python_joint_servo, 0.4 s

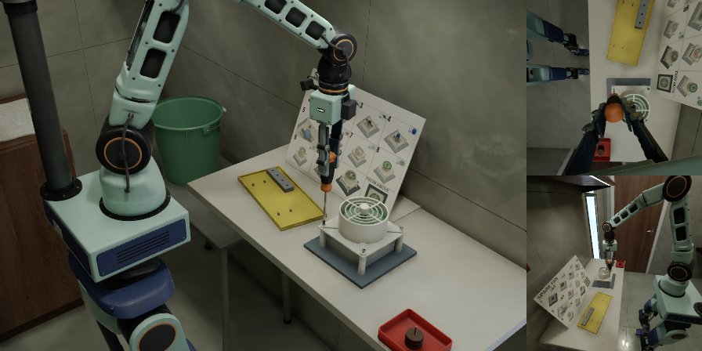R joints 34 17 15 110 -5 54 57, 438 -161 254, 0 0 -100, 96 29 0, 31. Torso joints 445. Base. Camera -381 -992 955, 51 67 -54, 80 -61 0
arm.servo_j([0.591, 0.301, 0.255, 1.915, -0.095, 0.936, 0.986])
arm.gripper.move(0.031)
torso.move(0.445)
base.move(0.000, 0.000, 0.000)

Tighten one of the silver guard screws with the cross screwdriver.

arm.servo_j([0.445, 0.294, 0.079, 1.932, -0.023, 0.910, 1.888])
arm.gripper.move(0.000)
